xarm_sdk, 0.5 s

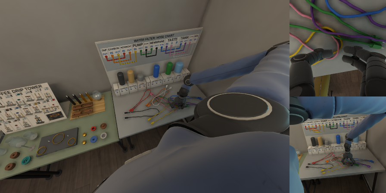R 381 -628 24, 0 0 -100, -55 -83 0, 26, tips 0 -25 159, 15 24 160, -15 23 160. Base. Head -34 52. Camera 115 -53 904, 51 -35 -79, -57 -82 0
arm.set_servo_cartesian([380.9, -628.2, 24.1, 179.9, 0.1, -33.6])
arm.set_gripper_position(144)
arm.move_thumb(0.0, -24.8, 158.5)
arm.move_index(15.2, 23.7, 160.1)
arm.move_middle(-15.2, 23.3, 159.9)
base.move(0.0, 0.0, 0.0)
head.move(-34.4, 51.6)

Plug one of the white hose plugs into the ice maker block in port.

arm.set_servo_cartesian([380.6, -628.3, 11.1, 179.9, 0.1, -33.7])
arm.set_gripper_position(145)
arm.move_thumb(0.0, -24.6, 158.5)
arm.move_index(15.2, 23.6, 160.2)
arm.move_middle(-15.2, 23.4, 160.1)
